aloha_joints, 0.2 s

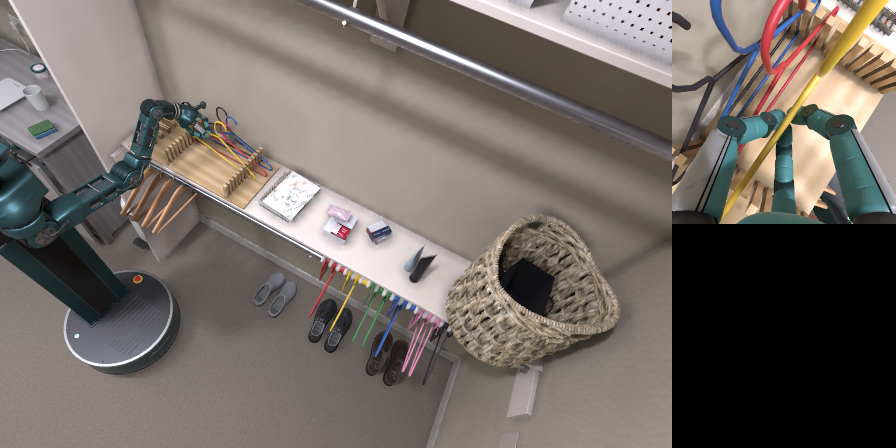R joints -91 73 68 -13 -80 154, 164 673 1152, 47 34 -81, 23 -94 -26, 4, tips 0 -7 151, 11 6 153, -11 6 153. Torso joints 567. Base. Camera 1099 -101 2320, -19 52 -83, 84 53 14
[-1.587, 1.281, 1.193, -0.233, -1.391, 2.683, 0.03, 0.000, -0.007, 0.151, 0.011, 0.006, 0.153, -0.011, 0.006, 0.153, 0.567, 0.000, 0.000, 0.000]

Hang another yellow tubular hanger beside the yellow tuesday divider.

[-1.615, 1.366, 1.162, -0.281, -1.446, 2.661, 0.02, 0.000, -0.007, 0.151, 0.010, 0.005, 0.152, -0.011, 0.006, 0.153, 0.567, 0.000, 0.000, 0.000]
